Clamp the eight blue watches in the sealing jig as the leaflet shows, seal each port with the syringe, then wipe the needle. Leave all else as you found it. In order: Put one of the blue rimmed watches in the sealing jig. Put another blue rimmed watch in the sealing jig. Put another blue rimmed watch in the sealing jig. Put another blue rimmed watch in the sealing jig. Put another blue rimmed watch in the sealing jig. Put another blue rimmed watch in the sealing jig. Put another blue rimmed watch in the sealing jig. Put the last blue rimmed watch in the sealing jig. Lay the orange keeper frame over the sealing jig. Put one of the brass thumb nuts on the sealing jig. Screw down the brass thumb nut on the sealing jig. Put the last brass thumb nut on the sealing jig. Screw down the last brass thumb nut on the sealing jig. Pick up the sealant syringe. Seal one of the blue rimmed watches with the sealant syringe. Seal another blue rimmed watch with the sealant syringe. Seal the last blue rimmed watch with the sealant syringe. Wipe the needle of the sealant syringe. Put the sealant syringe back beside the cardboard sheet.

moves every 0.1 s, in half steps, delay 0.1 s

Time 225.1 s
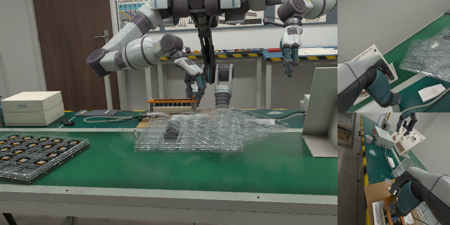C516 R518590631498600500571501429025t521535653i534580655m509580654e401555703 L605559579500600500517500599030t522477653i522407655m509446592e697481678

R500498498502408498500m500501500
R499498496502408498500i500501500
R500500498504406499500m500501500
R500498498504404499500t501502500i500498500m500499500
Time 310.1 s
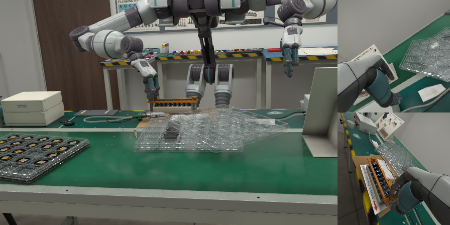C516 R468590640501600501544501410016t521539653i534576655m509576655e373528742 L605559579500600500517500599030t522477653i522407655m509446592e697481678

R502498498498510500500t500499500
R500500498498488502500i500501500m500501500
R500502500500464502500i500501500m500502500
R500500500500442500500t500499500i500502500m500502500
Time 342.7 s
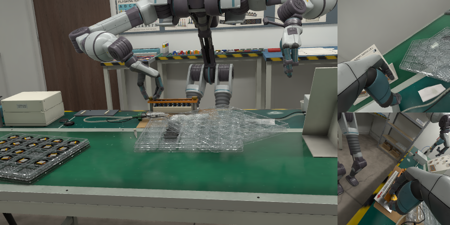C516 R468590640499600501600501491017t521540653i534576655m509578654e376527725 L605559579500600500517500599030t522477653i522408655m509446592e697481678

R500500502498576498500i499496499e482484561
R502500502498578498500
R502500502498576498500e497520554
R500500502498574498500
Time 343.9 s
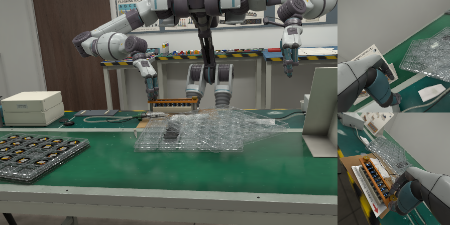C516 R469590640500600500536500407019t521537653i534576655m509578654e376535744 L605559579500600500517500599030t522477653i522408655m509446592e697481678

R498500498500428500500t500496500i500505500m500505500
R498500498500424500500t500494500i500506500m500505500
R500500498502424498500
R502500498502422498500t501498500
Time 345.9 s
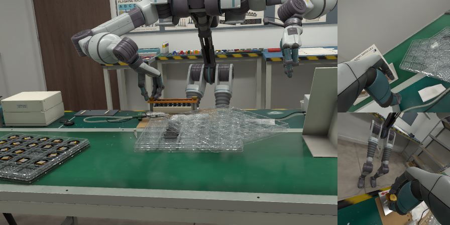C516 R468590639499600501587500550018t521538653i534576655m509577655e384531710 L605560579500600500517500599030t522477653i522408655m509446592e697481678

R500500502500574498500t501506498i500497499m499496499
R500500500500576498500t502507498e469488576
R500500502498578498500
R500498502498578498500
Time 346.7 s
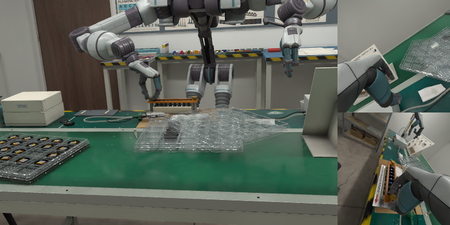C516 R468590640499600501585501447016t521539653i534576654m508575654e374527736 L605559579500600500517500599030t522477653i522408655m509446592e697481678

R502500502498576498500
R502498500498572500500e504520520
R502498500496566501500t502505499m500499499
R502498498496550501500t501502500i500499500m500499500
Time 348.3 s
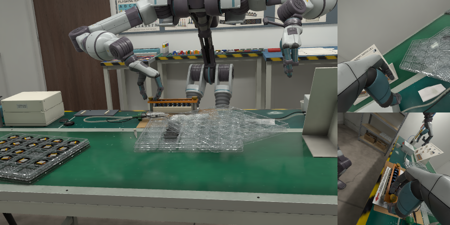C516 R468590640500600499597500477031t521532653i534583654m509584654e374526733 L605559579500600500517500599030t522477653i522408655m509446592e697481678

R502500498502400502500t500502500i500498500m500498500
R504500497504402501500t500505500i500496500m500495500
R502498500504414501500i500496500e538502408
R502498500502444502500t500504500i500496500m500495500
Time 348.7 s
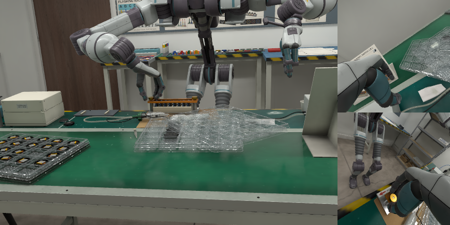C516 R468590639501600499590499544026t522535653i533581654m509581654e380529716 L605559579500600500517500599030t522477653i522408655m509446592e697481678

R500498500502474502500t500503500i500496500m500495500
Rt500503500i500496500
Rt499500500i500501500m499500500
R500502500500500502500t500504499i500500499m500499499
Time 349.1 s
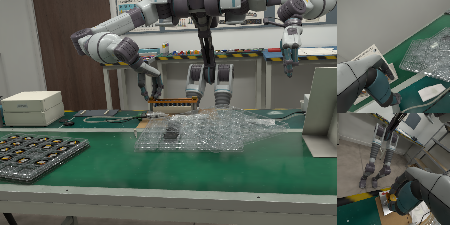C516 R469590640501600500581499559019t521537653i534577655m509577655e384529708 L605559579500600500517500599030t522477653i522408655m509446592e697481678

Rt501505499i500499500m500498499
R500500500500506500500t501506499i500497500m500497499
R500500500500530500500t501505499
R498500500500554500500t501505499m500496499
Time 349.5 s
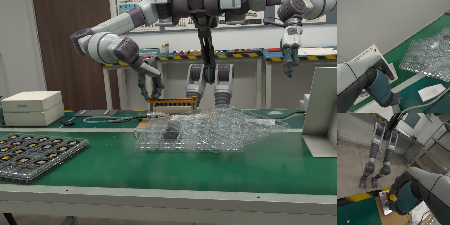C516 R469590639500600500583500556018t521538653i534577655m509577654e383529708 L605560579500600500517500599030t522477653i522408655m509446592e697481678

R498500502500568500500m500497499
R498500502500574498500t501505499e468490574
R500500500498578498500i499498499
R500500500498578498500
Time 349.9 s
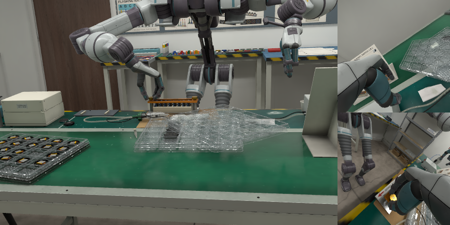C516 R468590639500600501599500511017t521539653i534576655m509576654e378528720 L605559579500600500517500599030t522477653i522408655m509446592e697481678

R500500500498578498500
R500500500498576498500
R500498500498576498500e485486556
R500500500498574498500
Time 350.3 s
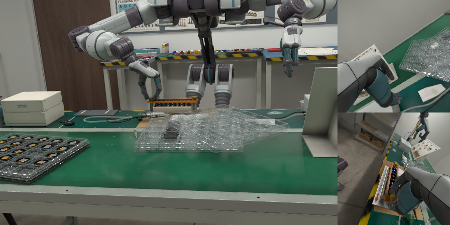C516 R468590639499600501590501457017t522539653i533577654m509575654e374526733 L605559579500600500517501599030t522477653i522408655m509446592e697481678

R502500500498572498500e501524545
R500500500498572498500
R500500498498570500500
R500498498498566500500t501504499m500499500
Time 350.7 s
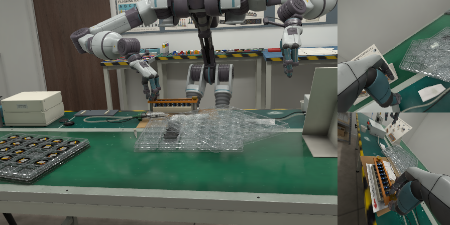C516 R468590640501600501556500417017t521538653i533577654m509575654e374529742 L605559579500600500517500599030t522477653i522408655m509446592e697481678

R500498498498548500500t500502500i500499500m500499500
R500500500498526500500t499500500i500501500m500501500
R500500500498502502500t500500499
R500500500500480502500t501500500i500501500m500502500
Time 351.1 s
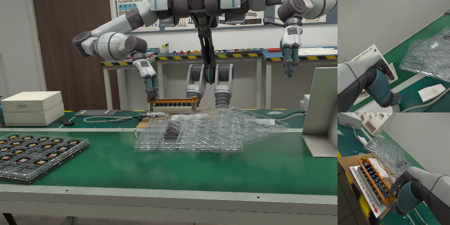C516 R468590640501600500531499405018t521537654i534577654m509575654e375535744 L605559579500600500517500599030t522477653i522407655m509446592e697481678

R500500500500456500500t501499500i500501500m500502500
R500500500500438500500t500497500i500503500m500503500
R498502500500428500500t500495500i500505500m500507500
R500500500502424500500t500496500
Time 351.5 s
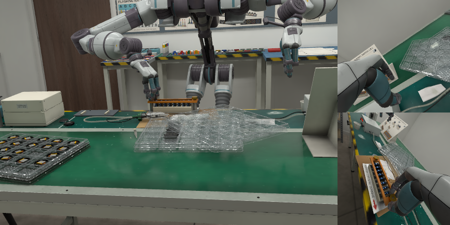C516 R468590640499600499560500420023t521535653i534580654m509578654e374530743 L605559579500600500517500599030t522477653i522408655m509446592e697481678

R500500498502424498500t500498500m500505501
R502500498502420498500i500501500
R500500498502416500500
R500498498502410500500
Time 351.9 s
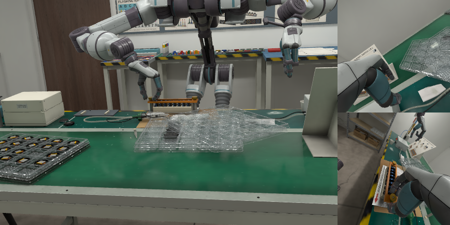C516 R468590640500600499593500464031t521532653i534583654m509584655e374527736 L605559579500600500517500599030t522477653i522407655m509446592e697481678

R502500498502402500500e530512408
R502500498502398500500t500504500i500498500m500497500
R502500500502402502500t500506500i500496500m500495500
R502498500504418501500i500496500m500495500
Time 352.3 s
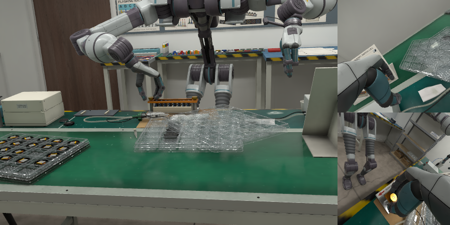C516 R468590639501600499595500532028t521534653i534582654m509582655e379530720 L605559579500600500517500599030t522477653i522408655m509446592e697481678

R502498500504450501500t500505500i500496500m500495500
R500500500502480502500t500504500i500496500m500499500e510494471
R500500502t500500499i500501500m500499499
Rt500503499i500500499m500498499
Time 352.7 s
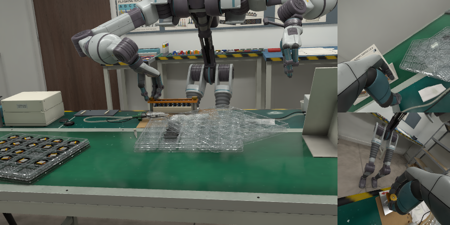C516 R468590639501600500581500559019t521539653i534578655m509578655e384531709 L605560579500600500517500599030t522477653i522408655m509446592e697481678

R500500500
Ri500499500
R500500500500508500500
R500500500500532500500i500499500m500497499
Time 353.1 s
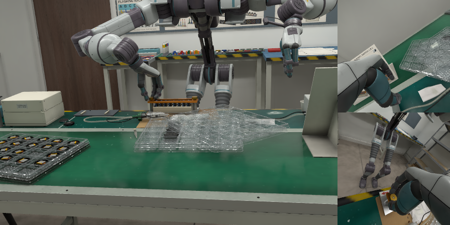C516 R468590639500600500581500558019t521539653i534578654m509578655e384530708 L605559579500600500517500599030t522477653i522408655m509446592e697481678

R500500500500556500500t500503499
R498500502500570500500i500498500
R498500502500576500500t501504499e469488576
R500498502498578498500
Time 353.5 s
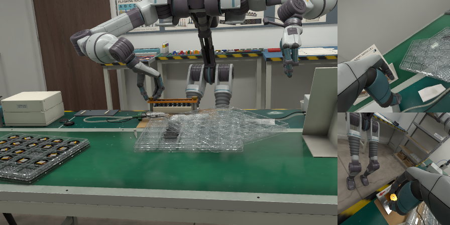C516 R468590639499600501598500522017t521540653i534578654m509577654e380530717 L605559579500600500517500599030t522477653i522408655m509446592e697481678

R500500502498578498500i499498499m500497499
R500500502498578498500t501504499
R500500502498578498500i499498499
R500498500498576498500m500498500e485488556
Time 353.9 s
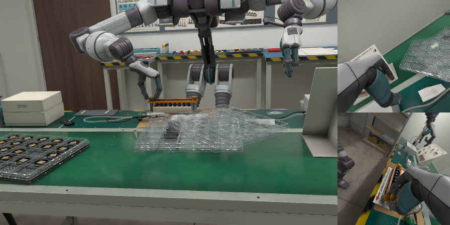C516 R468590640499600501594501467017t521540653i534577654m509576654e375528732 L605559579500600500517500599030t522477653i522408655m509446592e697481678

R502498500498574498500
R502500500498574498500
R502500502498572498500
R502498500498570500500
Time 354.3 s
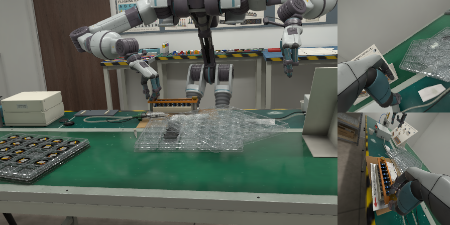C516 R468590640500600501564501423017t521539653i533577654m509576654e373527741 L605559579500600500517500599030t522477653i522408655m509446592e697481678

R502498500498562500500t501503500m500499500
R502498498496544501500t500501500i500499500
R500500498496522501500t501500500i500501500m500501500
R500500498498498500500
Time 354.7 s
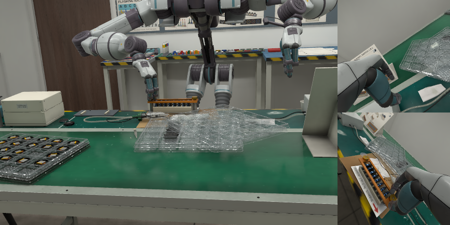C516 R468590640501600500531500405018t521538653i533577654m509576655e375533744 L605559579500600500517500599030t522477653i522408655m509446592e697481678

R500500498500476502500t501500500i500502500m500502500e489478496
R500500500500452502500t500499500i500502500m500502500
R500500500500434500500t500497499i500504500m500504500
R500500498500426500500t500496499m500504500
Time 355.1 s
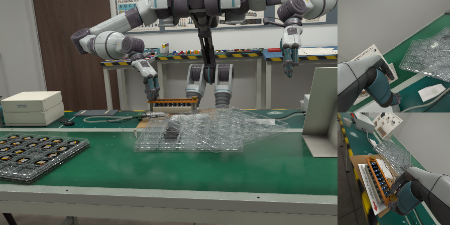C516 R468590640500600500552500414021t522537653i533580654m509578655e374530743 L605560579500600500517500599030t522477653i522407655m509446592e697481678

R500500498502424500500i500502500m500504500
R500500498502424498500m500503500
R500500498502420498500t500499501i500501501
R500500498502418500500
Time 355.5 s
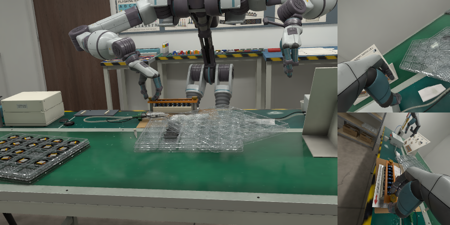C516 R468590640500600499588500453029t521533652i533582654m509583655e373525738 L605559579500600500517500599030t522477653i522408655m509446592e697481678

R502500498502412500500m500501500
R502500498502404500500e530512408
R502500498502398500500t500503500i500496500m500496500
R502500498502402502500t500505500i500494500m500495500
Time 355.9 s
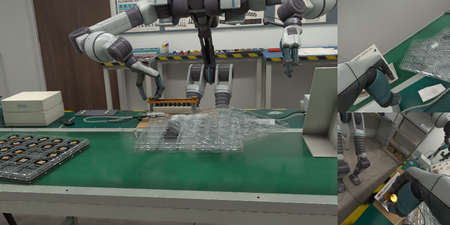C516 R468590639501600499599500516030t521533653i533583655m509584655e377528724 L605559579500600500517500599030t522477653i522408655m509446592e697481678

R502500500502422502500t500505500i500494500m500495500
R500500500503454504500t500505500i500495500m500495500
R500500500503482504500t500501500i500498500m500499500
Rt500502499i500497499m500499499
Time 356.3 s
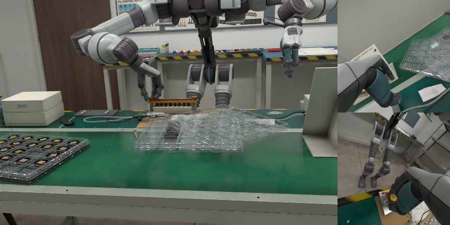C516 R468590639500600500581500558019t522538653i534578655m509578655e383529709 L605560579500600500517500599030t522477653i522408655m509446592e697481678

Rt500504498i499496498m500498498
R498500500500500500500t500504499i500497499m500498499
Rt500504499i500496499m500497499
Rt500504499
R500498500500512500500t500505499e493492508
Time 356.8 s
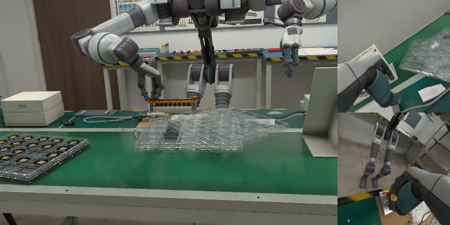C516 R468590639500600500581500559018t521539653i534577655m509578654e384529708 L605560579500600500517500599030t522477653i522408655m509446592e697481678

R500500500500536500500i499496499
R498498502500558500500
R498498502500570498500t501504499
R498498502500576498500e469488576
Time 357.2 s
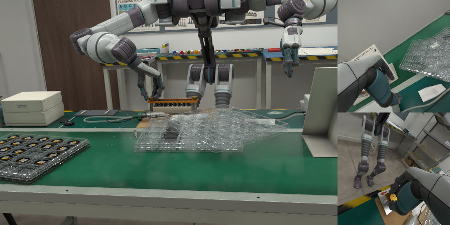C516 R468590639499600501592500539016t520539653i534576655m509577654e381529714 L605560579500600500517500599030t522477653i522408655m509446592e697481678

R500498500498578498500
R500498500498578498500
R500498500498578498500
R500498500498576498500
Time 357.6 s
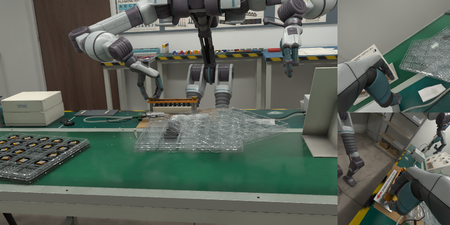C516 R468590640499600501599501485016t521539653i534576655m509577654e375526728 L605559579500600500517500599030t522477653i522408655m509446592e697481678

R500498502498576498500
R500498502498576498500e495514554
R500500500498576498500t503504499
R500500500498574500500
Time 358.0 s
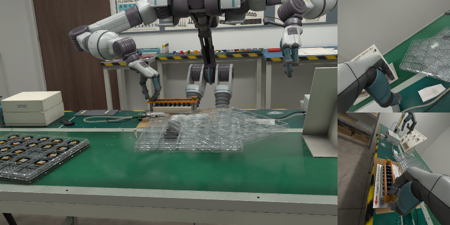C516 R468590640500600501577501436016t520539653i534575655m509577654e373527740 L605559579500600500517500599030t522477653i522408655m509446592e697481678

R500498500498570500500
R500498498496560501500t501503500i499498500m500498500
R500498498496540501500t500501500i500499500m500499500
Rt500500499i500501500m500500499
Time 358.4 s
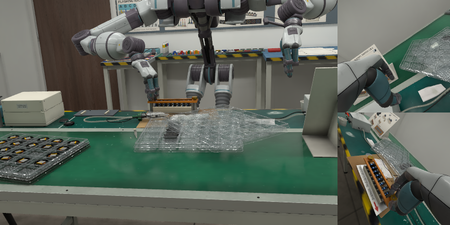C516 R469590640501600501538500407017t521539653i534575655m509577654e375533744 L605559579500600500517500599030t522477653i522408655m509446592e697481678

R500502500500492500500t500500499m500501499
R500502500500470502500m500502500
R500500500500446502500t501500500i500501499m500502500
R500500500500430500500t500496500i500504499m500505500
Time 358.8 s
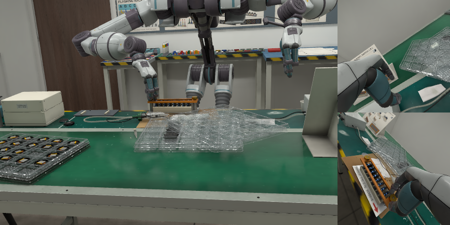C516 R468590640500600500539500408020t520537652i534577655m509578654e375533744 L605559579500600500517500599030t522477653i522408655m509446592e697481678

R500500498502424498500t501495501i499508500
R500500498502424498500m500504501
R500498498502422498500i499503501
R500498498502420500500
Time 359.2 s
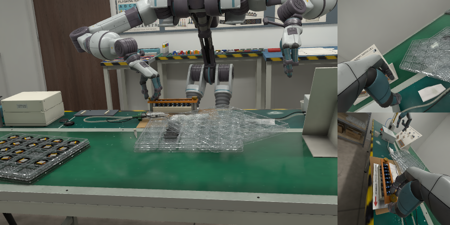C516 R468590640500600500579500439030t521533653i534584655m509583654e373527740 L605559579500600500517500599030t522477653i522408655m509446592e697481678

R502500498502416500500i500499500
R502500500502410500500
R502500500502402500500t500502500i500497499m500499500e532512408
R502500498502400500500t500505500i500494500m500496500
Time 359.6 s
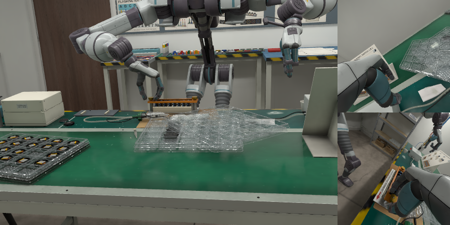C516 R468590640500600499600500495031t521532653i533584655m509584655e376529728 L605559579500600500517500599030t522477653i522408655m509446592e697481678

R504500497502404502500t500505500m500495500
R504500499502430502500t500505500i500495500m500495500
R502498500502464502500t500504500i500496500m500495500
R500500500502488502500t500501499i500498499m500499499
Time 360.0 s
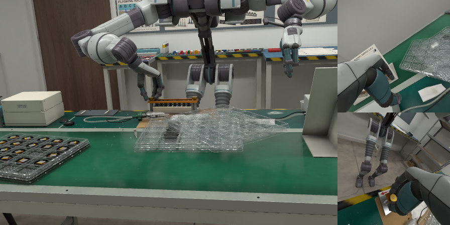C516 R468590639501600499584500555021t521537653i533578655m509579655e383531711 L605560579500600500517500599030t522477653i522408655m509446592e697481678

Rt500503499i500498499m500500499
hold
Ri500498500m500498500
Rt501503500
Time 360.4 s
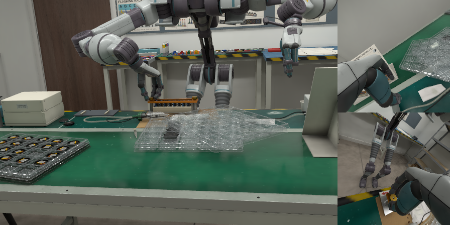C516 R468590639500600500581500559018t521539653i534577654m509578654e384531709 L605559579500600500517500599030t522477653i522408655m509446592e697481678

R500500502500512500500i500497500e492492510
R500500502500530500500t501504499
R500500500500546500500t500505499m500498500
R500500500500552500500t501506498i499497499
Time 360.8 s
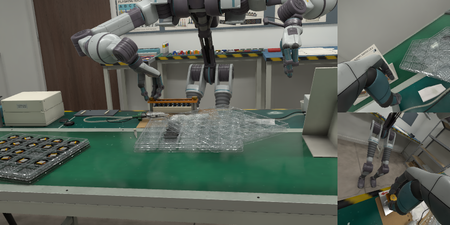C516 R468590640500600500586500551017t521539653i534576655m509577654e383530711 L605560579500600500517500599030t522477653i522408655m509446592e697481678

R500500500500552498500t502506499
R500500500500548498500t504505499m499497499
R500500500500534498500t505506499
Re492492518
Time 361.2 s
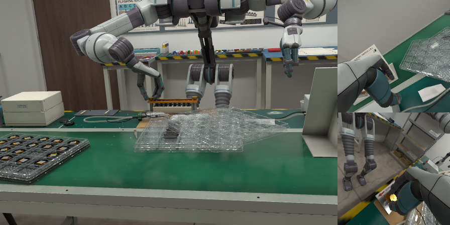C516 R468590639500600501598500518017t519539653i534576655m509577655e379530720 L605559579500600500517500599030t522477653i522408655m509446592e697481678

hold
hold
hold
Rt501506499
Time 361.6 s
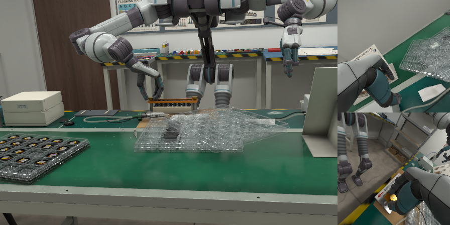C516 R468590640500600501599499511017t522538653i534576655m509577655e378529722 L605559579500600500517500599030t522477653i522408655m509446592e697481678

Rt501507498i499497499
Rt502511497i499495499m500495498
Rt502513496i499494498m500494497
hold
Ri499494498
R500498500
hold
R500498500500504500500
R500498500500518500500
R500498502500532500500
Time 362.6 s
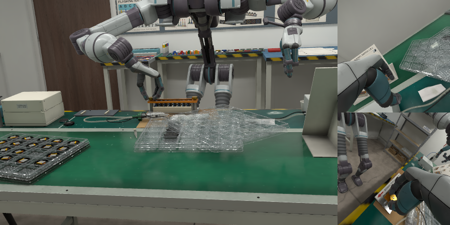C516 R468590639501600501599499510016t522539653i534575654m509576654e378529723 L605559579500600500517500599030t522477653i522408655m509446592e697481678

R500498502498540500500
R502498500498540500500t502513497i499494498
R502498500500540500500t504514496i498493498m500494498
R502498500500534498500t505516496i498493498m500493497
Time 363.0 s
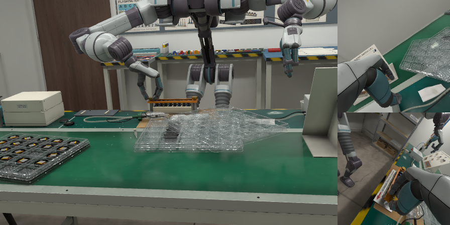C516 R468590640500600500599500485014t519540652i534574654m509576654e376528729 L605559579500600500517500599030t522477653i522408655m509446592e697481678

R500498500498520498500t506517495i498493498m500492497
hold
Rt507517495m499492497
R502498498500500500500
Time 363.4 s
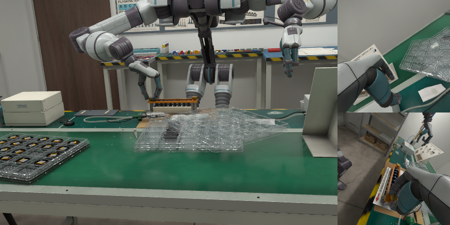C516 R468590640500600500595500470014t518540653i534574654m509576654e375528734 L605559579500600500517500599030t522477653i522408655m509446592e697481678

Rt505511497i499495498m500495498
Rt501503500i500499500m500499500
Rt500499500i500501500m501501500
Rm500501500
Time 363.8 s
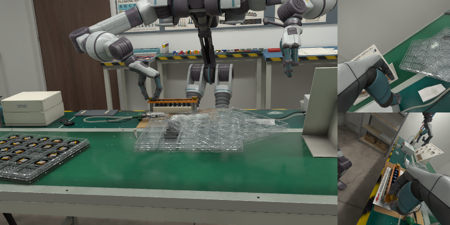C516 R468590640500600500595500470016t518539653i534574654m509576654e375528733 L605559579500600500517500599030t522477653i522408655m509446592e697481678

Rt500500499i500501500m500501500
Rt501500500i500501500m500502500
Rt501497500i500504500m500504500
Rt502493500i500510500m500507500
Rt503493500i499511500
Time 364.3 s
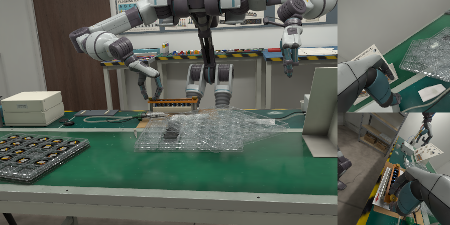C516 R469590640500600500595500470022t518536653i534578655m509580654e375528733 L605559579500600500517500599030t522477653i522408655m509446592e697481678

Rt502496500i499506500
hold
Ri500499500
Rt501500500
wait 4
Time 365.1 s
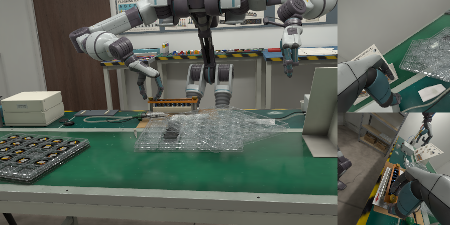C516 R469590640500600500595500470034t521531653i534585655m509585654e375528733 L605559579500600500517500599030t522477653i522408655m509446592e697481678

R498502500
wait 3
Li500499500
Lt499505501i501492501m500499506
Lt499518502i501484502m498492531
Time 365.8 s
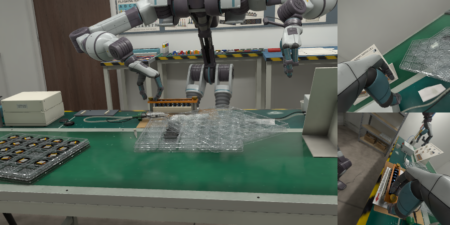C516 R468590640500600500595500470034t521531653i534585655m509585654e375528733 L605559579500600500517500599030t522477653i522407655m509446593e697481678

Lt500525501i502472500m497462555
Lt501527499i506475499m495433552
Lt501521497i507481497
Lt500513497m502467507
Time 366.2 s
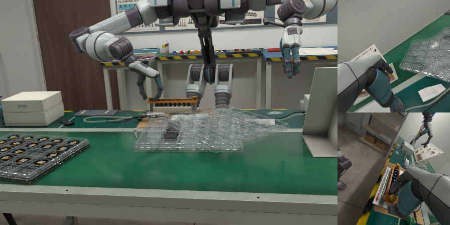C516 R468590640500600500595500470034t521531653i534585655m509585654e375528733 L605559579500600500517500599098t522505654i526376655m504397653e697481678

Lm502483500
hold
hold
Lm500498499
